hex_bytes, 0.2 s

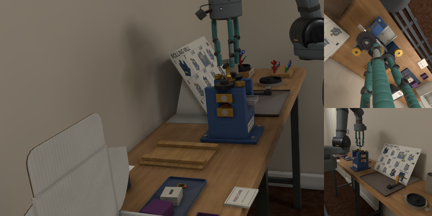R 185 260 1329, 0 100 1, 92 0 -40, 48. Base. Camera 511, -3 28 96, 99 12 0

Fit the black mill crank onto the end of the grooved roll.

82D8006DD8008008009FC800800800
